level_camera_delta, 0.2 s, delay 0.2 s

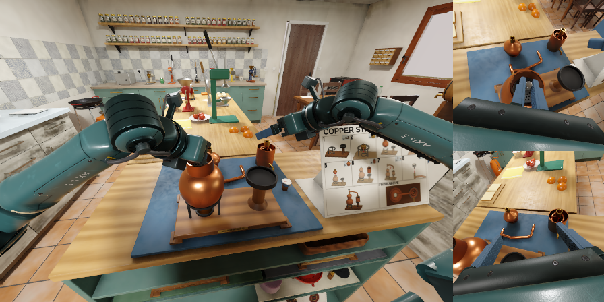R 149 191 436, -41 58 70, 86 0 51, 110. L -71 217 337, 24 68 69, 94 1 -34, 13. Base. Head -17 31. Camera 457, 0 51 86, 100 0 0

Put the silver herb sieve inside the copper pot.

R500500500 L500503500499500501520 B500500500
